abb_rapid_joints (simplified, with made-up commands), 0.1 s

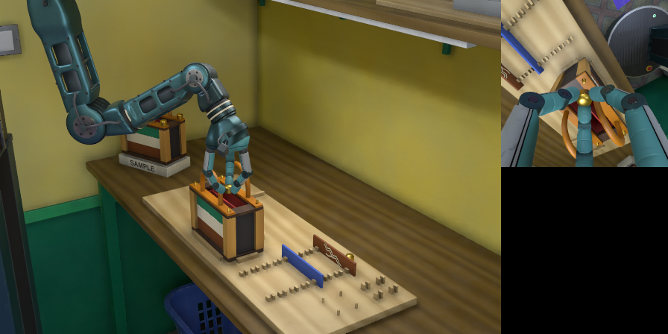R joints 12 5 115 -18 -84 -155, 432 -110 209, -1 1 -100, -76 65 1, 15, tips 0 -16 152, 13 8 152, -13 8 152. Torso joints 824. Base. Camera 332 -1420 813, 10 91 -39, 99 -12 -1
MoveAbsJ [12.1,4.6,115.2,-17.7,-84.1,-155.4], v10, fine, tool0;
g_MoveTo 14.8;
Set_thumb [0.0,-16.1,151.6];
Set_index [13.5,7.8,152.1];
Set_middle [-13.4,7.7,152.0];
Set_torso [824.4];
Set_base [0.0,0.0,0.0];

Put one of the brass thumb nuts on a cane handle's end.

MoveAbsJ [12.2,2.9,111.1,-18.2,-78.3,-153.7], v200, fine, tool0;
g_MoveTo 0.4;
Set_thumb [0.0,-9.2,148.6];
Set_index [3.6,1.4,146.9];
Set_middle [-4.4,0.8,147.0];
